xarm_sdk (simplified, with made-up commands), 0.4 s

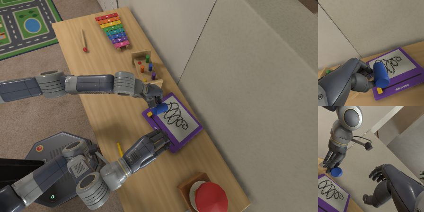R 625 -235 261, 72 2 -70, 67 23 70, 52, tips 15 13 124, 21 80 126, 4 80 125, -13 81 121, -28 83 110. L 710 -78 162, 0 -26 -97, -97 -24 7, 10, tips 15 -36 126, 22 -61 126, 3 -61 129, -12 -57 122, -28 -67 109. Camera 534 -285 797, 28 28 -92, 88 -47 12
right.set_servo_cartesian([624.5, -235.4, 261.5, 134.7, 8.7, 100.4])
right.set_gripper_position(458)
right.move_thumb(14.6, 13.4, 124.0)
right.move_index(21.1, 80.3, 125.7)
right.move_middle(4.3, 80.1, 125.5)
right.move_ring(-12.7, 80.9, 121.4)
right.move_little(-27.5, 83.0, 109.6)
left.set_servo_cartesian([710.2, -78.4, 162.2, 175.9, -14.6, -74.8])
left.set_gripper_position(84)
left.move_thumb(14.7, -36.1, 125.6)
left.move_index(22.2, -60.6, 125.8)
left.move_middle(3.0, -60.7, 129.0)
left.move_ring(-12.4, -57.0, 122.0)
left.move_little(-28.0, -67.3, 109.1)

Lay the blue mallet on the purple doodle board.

right.set_servo_cartesian([611.9, -275.7, 274.2, 134.8, 8.9, 96.1])
right.set_gripper_position(463)
right.move_thumb(14.7, 13.5, 124.0)
right.move_ring(-12.7, 80.5, 121.4)
right.move_little(-27.5, 83.1, 109.5)
left.set_servo_cartesian([733.3, -127.6, 120.2, 191.5, -5.5, -96.0])
left.set_gripper_position(0)
left.move_thumb(15.1, -48.5, 122.0)
left.move_index(22.1, -55.1, 124.3)
left.move_middle(3.4, -55.7, 127.1)
left.move_ring(-12.2, -56.1, 121.7)
left.move_little(-28.1, -67.9, 109.4)
